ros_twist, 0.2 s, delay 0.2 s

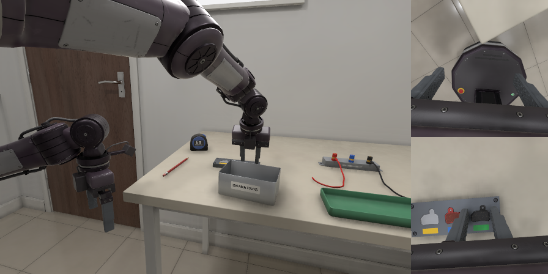R 738 -17 789, 30 20 -93, 55 -83 0, 34. L 294 88 723, 0 0 -100, 0 -100 0, 110. Camera 163 -444 1044, 64 72 -25, 75 -66 1

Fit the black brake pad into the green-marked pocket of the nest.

right_twist: {linear: {x: -0.001, y: -0.004, z: 0.134}, angular: {x: -0.01, y: -0.03, z: 0.00}}
right_gripper: {position: 0.060}
left_twist: {linear: {x: 0.000, y: 0.000, z: 0.000}, angular: {x: 0.00, y: 0.00, z: 0.00}}
left_gripper: {position: 0.110}
